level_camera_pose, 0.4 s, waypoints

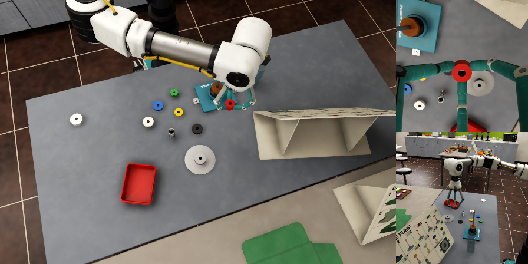R 130 766 403, 0 100 1, 4 1 -100, 23, tips 0 -18 199, 16 9 199, -15 9 199. Base. Camera 1791, 4 93 37, 100 -4 0
R533692351500600501504501400023t500500500i500500500m500500500 B500500500

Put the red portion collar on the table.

R533726346500600500504500400009t500513496i485489494m514488494
